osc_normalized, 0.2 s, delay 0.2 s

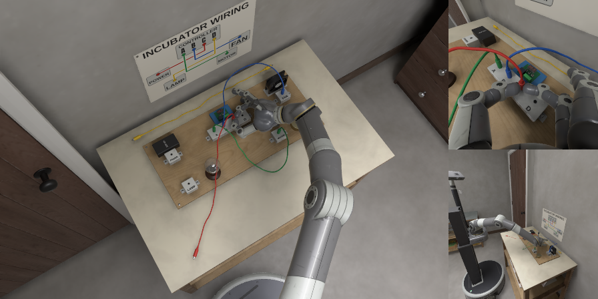R 719 -361 55, 64 54 -55, 63 -78 -3, 4, tips 0 -18 158, 30 94 176, 0 10 161, -30 94 176. Base. Camera 225 46 1453, 28 -20 -94, -60 -80 0

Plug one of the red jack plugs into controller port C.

[0.003, 0.008, 0.005, 0.000, 0.000, 0.000, 0.86, 0.000, -0.018, -0.001, 0.000, 0.000, 0.000, 0.000, 0.024, 0.001, 0.000, 0.000, 0.000, 0.000, 0.000, 0.000]
